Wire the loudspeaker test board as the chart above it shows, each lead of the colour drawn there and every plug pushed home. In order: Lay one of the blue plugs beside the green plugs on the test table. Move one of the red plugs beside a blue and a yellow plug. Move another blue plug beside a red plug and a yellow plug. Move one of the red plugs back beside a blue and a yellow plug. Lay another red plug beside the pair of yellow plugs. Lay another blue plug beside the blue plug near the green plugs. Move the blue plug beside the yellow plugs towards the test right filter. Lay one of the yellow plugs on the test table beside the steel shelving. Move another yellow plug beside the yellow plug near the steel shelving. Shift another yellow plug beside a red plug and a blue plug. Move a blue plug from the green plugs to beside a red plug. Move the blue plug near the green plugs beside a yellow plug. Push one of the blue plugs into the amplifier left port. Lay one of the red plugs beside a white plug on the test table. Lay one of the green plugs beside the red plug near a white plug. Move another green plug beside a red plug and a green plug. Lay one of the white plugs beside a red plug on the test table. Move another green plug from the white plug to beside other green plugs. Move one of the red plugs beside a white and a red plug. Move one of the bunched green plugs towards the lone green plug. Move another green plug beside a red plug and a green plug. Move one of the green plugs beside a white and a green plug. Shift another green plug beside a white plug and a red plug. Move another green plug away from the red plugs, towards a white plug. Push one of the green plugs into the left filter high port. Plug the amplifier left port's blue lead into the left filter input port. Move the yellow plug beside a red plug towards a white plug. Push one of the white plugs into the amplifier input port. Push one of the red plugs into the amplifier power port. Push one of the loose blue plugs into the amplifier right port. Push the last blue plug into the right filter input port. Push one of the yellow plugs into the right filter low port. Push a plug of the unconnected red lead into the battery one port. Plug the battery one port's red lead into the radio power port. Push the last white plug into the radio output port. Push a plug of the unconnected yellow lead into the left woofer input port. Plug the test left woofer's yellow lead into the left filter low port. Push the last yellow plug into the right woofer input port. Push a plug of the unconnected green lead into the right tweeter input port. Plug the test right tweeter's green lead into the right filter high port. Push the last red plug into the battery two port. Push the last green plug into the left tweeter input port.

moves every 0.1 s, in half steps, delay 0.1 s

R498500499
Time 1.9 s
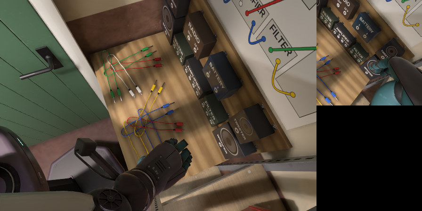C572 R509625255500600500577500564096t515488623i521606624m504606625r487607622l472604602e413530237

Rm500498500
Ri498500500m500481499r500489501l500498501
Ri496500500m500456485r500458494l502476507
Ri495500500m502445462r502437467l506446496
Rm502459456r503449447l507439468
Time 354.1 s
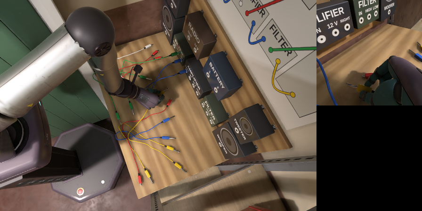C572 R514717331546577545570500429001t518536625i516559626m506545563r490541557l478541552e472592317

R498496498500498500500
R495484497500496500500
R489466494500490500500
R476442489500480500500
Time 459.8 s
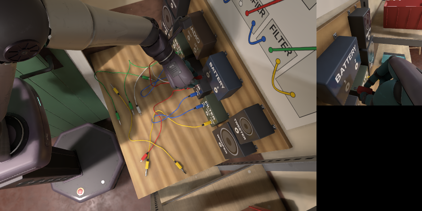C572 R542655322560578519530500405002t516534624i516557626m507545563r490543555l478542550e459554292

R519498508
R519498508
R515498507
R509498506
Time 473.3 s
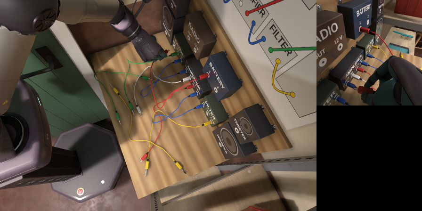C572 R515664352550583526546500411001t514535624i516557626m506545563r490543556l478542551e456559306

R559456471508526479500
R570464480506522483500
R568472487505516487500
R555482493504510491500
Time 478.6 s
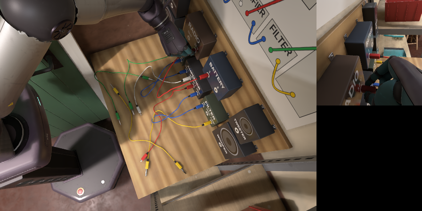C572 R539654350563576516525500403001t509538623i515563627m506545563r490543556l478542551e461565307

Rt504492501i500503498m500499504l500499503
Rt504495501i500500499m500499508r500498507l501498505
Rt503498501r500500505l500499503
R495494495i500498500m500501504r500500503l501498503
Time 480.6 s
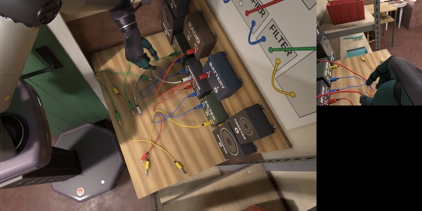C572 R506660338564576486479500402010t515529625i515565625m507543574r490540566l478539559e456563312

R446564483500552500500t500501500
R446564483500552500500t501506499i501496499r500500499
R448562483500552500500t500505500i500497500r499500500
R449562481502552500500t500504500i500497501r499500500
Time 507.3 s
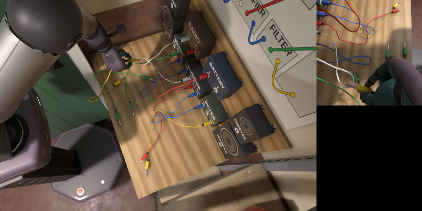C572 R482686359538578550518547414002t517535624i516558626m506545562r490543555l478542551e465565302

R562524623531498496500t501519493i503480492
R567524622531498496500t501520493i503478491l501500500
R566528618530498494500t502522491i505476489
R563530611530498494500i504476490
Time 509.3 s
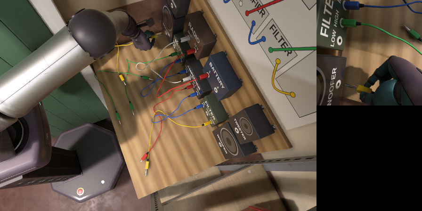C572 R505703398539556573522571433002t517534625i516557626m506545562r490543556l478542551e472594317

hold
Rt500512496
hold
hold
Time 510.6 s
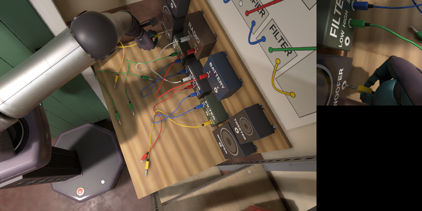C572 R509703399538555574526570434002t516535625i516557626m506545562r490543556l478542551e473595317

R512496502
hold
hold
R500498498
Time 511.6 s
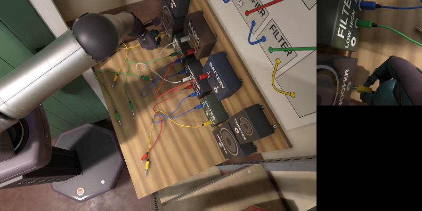C572 R511703400537554575529571435001t516535624i517557627m506545563r490543556l478542551e473596317

R518492510t502522491i499476489r500500499
R522488513503494495500t505526489i499473487
R525486515t507530487i501470485
R523490515t508533484i505467482
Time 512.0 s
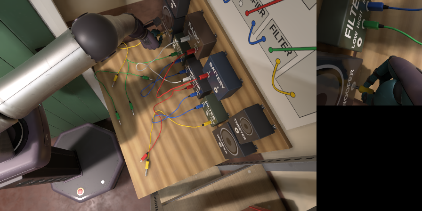C572 R514702401536551578534570438001t513535624i517557626m506545563r490543556l478542551e473596317

R522490513t509536482i508464480
R525490515t510537480i508462478
R527490516t507536482i508461477
R527490516
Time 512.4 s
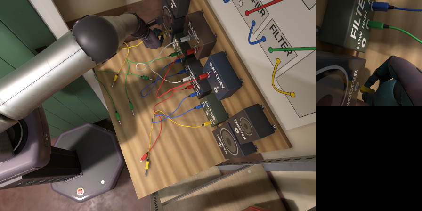C572 R516702402536551578535570438000t513536624i516558626m506545563r490543556l478542551e474597317

R520492512
hold
hold
hold
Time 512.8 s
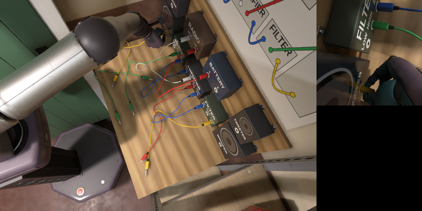C572 R517702403536552578534570438000t512536624i516558626m506545563r490543556l478542551e474598317

R505494503
R502498498t506527488i506469485
R501498496t502510497i502489496
Rt500499500i500501500
Rt500497500i500504500
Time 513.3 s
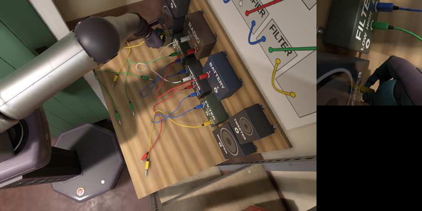C572 R517702402536551578535570438001t512535624i516558626m506545563r490543556l478542551e474598316

Rt500496500i499505500
R500498498t502492500i499508499m500498503r500498504l500498504
Rt502495500i499505499m500499503r500499504l500499503
Rt503498500i500502499m500499507r500498507l501498506
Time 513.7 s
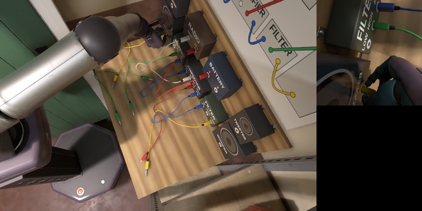C572 R518702403536551578535571438008t512531624i515563626m506545564r490542557l478541552e474598316

Rl500500503
R495494493i500499500r500500504l500500503
R491490486i500499500m500500502r500500502l500500502
R481482474m500500502r500500502
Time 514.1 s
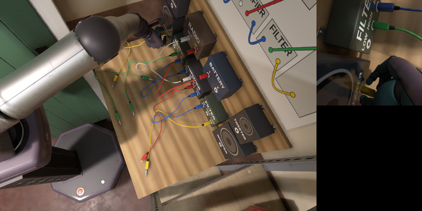C572 R518702403536551578535571438011t515528624i515566625m506543570r490541563l478540557e474598316

R469474461m500500502
R449466451500502500500m500500502r500500502l501500501
R432460445m500500502
R420458441495508503500
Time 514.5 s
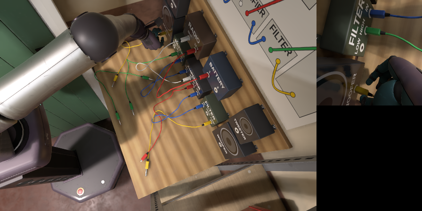C572 R514699398536550578535571438011t515529624i515566625m506543572r490541565l478540559e474592314

R420460441493514507500t500499500l500499501
R431464439488524510500
R444470437485532513500
R456474438483538515500
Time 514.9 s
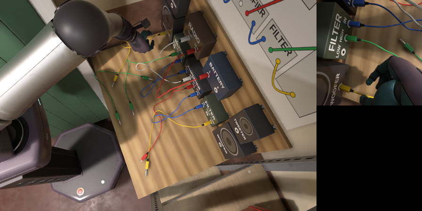C572 R502693389540554574529569434011t515528624i515565625m507543574r490541566l479539560e471581311

R464476435480542516500
R468478436480544518500
R470478437478544520500
R472478437478544520500
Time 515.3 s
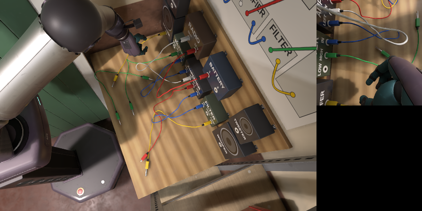C572 R496690379549564560509564424012t515528624i515565625m507543574r490541566l479539560e469576310

R472480439478544520500
R472480439478546518500
R471480441480546518500
R472480439480546518500
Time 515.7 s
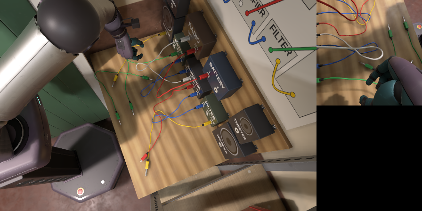C572 R492687368554575539484554418012t515528624i515565625m507543574r490541566l479539560e469575308

R472480439480544518500
R471480441480544518500
R471482441480546516500
R471484441480546516500
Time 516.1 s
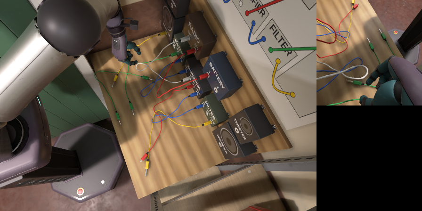C572 R488684358553583517460543419012t515528624i515565625m507543574r490541566l479539560e469574307

R471488441481546514500
R471492445483546515500
R469498451483546515500
R468510467483548515500
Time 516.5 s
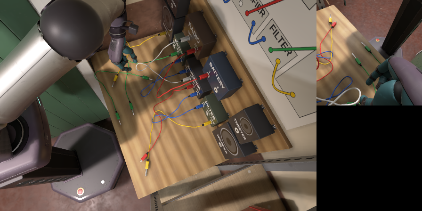C572 R484683349548588496438531428012t515528624i515565625m507543574r490541566l479539560e471575305

R466522487483548515500
R461536510483546515500
R457546532481546514500
R451556547481546512500
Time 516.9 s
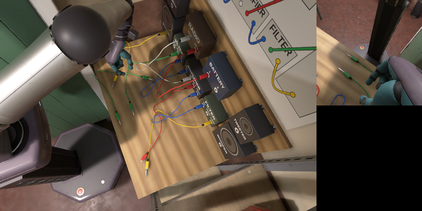C572 R478685345537590477419519444012t515528624i515565625m507543574r490541566l479539560e473581307

R449562557481546512500
R449566561480546510500
R448568565480546510500e492624558
R449566561482542509500e492626547
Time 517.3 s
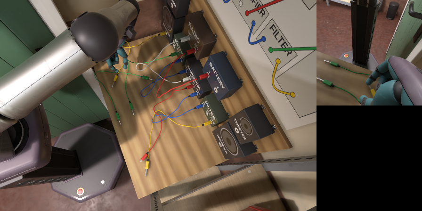C572 R470694352523589460407508465012t515528624i515565625m507543574r490541566l479539560e473596316

R454560556484538507500
R462546543489530506500
R473532531493522505500
R482518517496512501500
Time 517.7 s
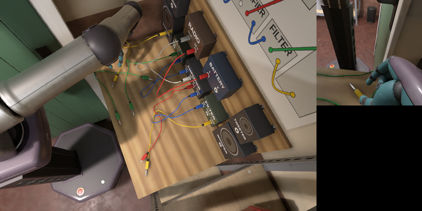C572 R462704361509585448401501485012t515528624i515565625m507543574r490541566l479539560e472613323

hold
hold
hold
hold
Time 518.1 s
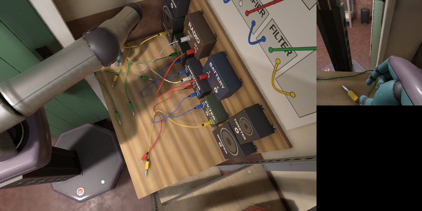C572 R460706364506584445400500490012t515528624i515565625m507543574r490541566l479539560e470617325

R502506492t501499500i500501500
R501514486502502500500t501498500i500502500
R503530476500506500500t500498500e514526480
R503542468500508500500e521534468
R502550462500508500500e526550464
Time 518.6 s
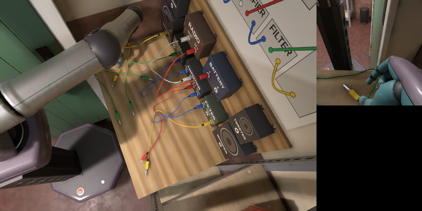C572 R461709362505584446400500492014t515526624i515567625m506543574r490541566l479539560e471618324

R502554462
R503550468502504500500
R501542476
R501534484
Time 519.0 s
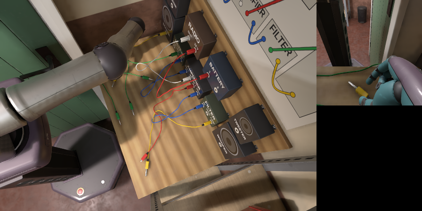C572 R461717357503584445400500495015t515525624i515567625m506543574r490541566l479539560e475625319

R500528492
R499520496500500500500
R498514498
hold
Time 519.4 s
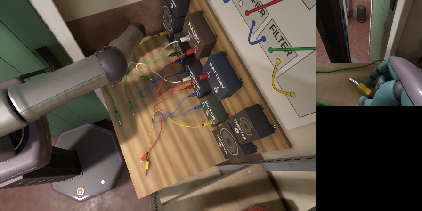C572 R461722356503584446400500495015t515525624i515567625m506543574r490541566l479539560e475628318

hold
hold
Rt500504500i500495500
hold
Ri500495500
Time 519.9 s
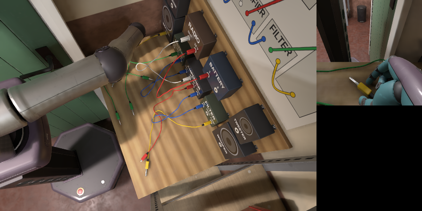C572 R461722356503584446400500495013t516527624i515566626m506543574r490541566l479539560e474629319

R501502496t499503501i500494500
R501502496t499503501i500494500
Rt499504500i500493499
Rt499506500i500493500
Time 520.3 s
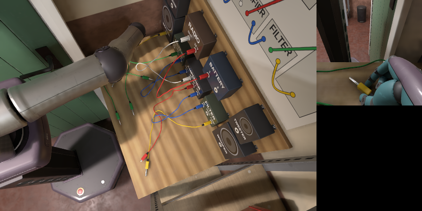C572 R461722356502584446400500495006t516531625i516560626m506543574r490541566l479539560e474629319

Rt499504500i500496500
Rt500509497i502492497r500500499l500500499
Rt501517494i503485493m500500497r500500497l501500497
Rt501523491i504479490
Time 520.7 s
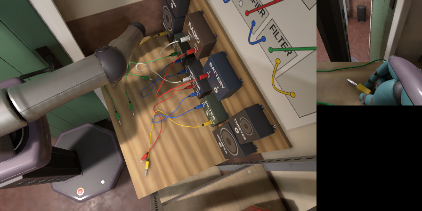C572 R461722356503584446400500495003t516532625i516557626m506543574r490541566l479539559e474629319

R497496495i503480491m500500497r500500497l501501497
R496486497m500500497r500500497l501500497
R498468502i502480491m500500497
R499452506t504516494i497482492m500500497r500500497l500500498
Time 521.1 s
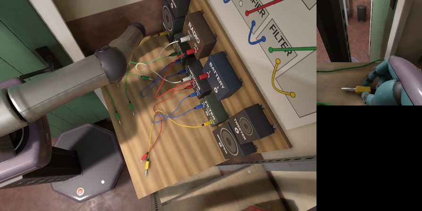C572 R461722355503584446400500495000t512536623i523556625m507543569r490540562l480539556e474628318

R498446508t508508498i497488495m500500497r500500497l500500498
R499452506t510508498i502491497m500500497l500500498
R499466504m500500497r499501497l500501498
Rt503510497i501492497m500500497
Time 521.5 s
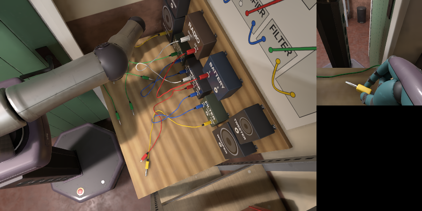C572 R461714357503584446400500495002t517533624i516557625m507543566r491540559l479539553e475623318

R498490500i501491497m500501498
hold
Rm500501499r500501499l500501499
hold
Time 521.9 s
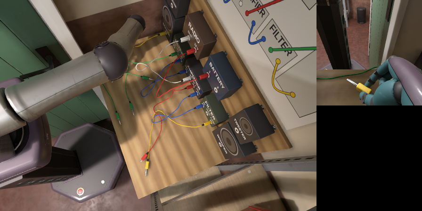C572 R461713357503584446400500495002t517534624i516558625m507544563r490541557l479540552e476622318

R498496498
R500482498
R503464496500496500500t500509498r500501499l500501500
R506432491500490500500
R512408482500482500500
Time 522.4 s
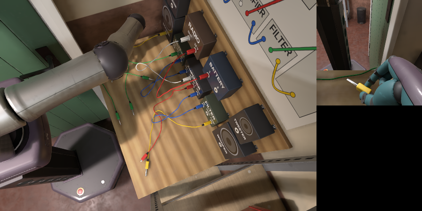C572 R461711357503584446400500495002t517534624i516558626m507545563r490542556l478541551e476621317

R518400473500470500500
R522410462500462500500
R521432459500454500500t501511497i502489497
R521450459498450500500t501513496i502487495
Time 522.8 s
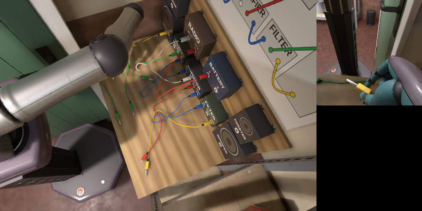C572 R464697354510584447402500482003t517534624i516557625m507545563r490543556l478542551e477610315

R520466463498448500500t501515495i502485494
R521474466498446500500t501509497i502490496
R523480470500446500500
R524482472500446500500
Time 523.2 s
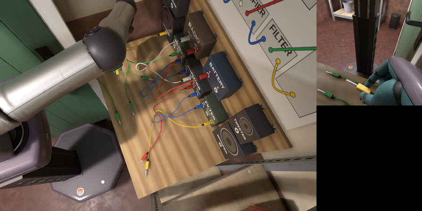C572 R468691349524584451410500456002t516534624i516557625m507545563r490543556l478542551e476603314

R523484476500446500500
R526486481500446500500
R528488485500446500500
R529488490500448500500
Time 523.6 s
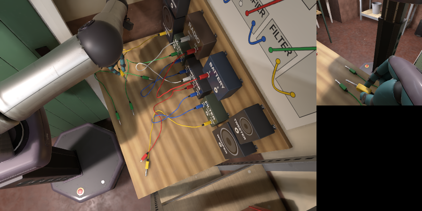C572 R472688345537584460427500432002t516533624i517557625m507545563r490543556l478542551e475598314

R530490494500448500500
R531490498500448500500
R532490503500446498500
R531490506500446498500
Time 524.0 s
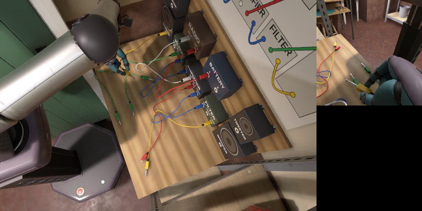C572 R478687345546584472449500414002t516533624i517557625m507545563r490543556l478542551e474594314

R531492510500446498500
R532492515498446500500
R531494519500446500500
R528494522500446500500
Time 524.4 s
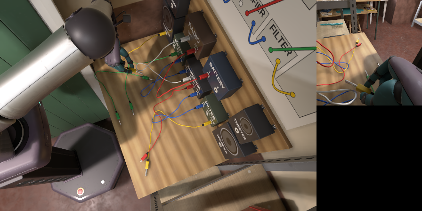C572 R483686347553584487476500403002t516533624i517557625m507545563r490543556l478542551e472590315

R526494524500446500500
R525494526500446500500
R526496530500448500500t499510497
R526498534500446500500
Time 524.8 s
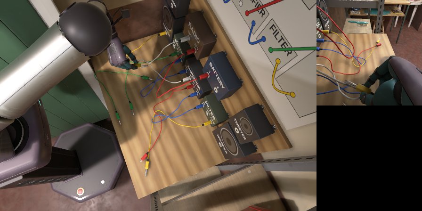C572 R488685352554584502505500400002t516533624i517557625m507545563r490543556l478542551e471586314

R532502543500446498500
R536508552500448498500
R546516563500450500500
R553524568500456500500t501512497i501488496
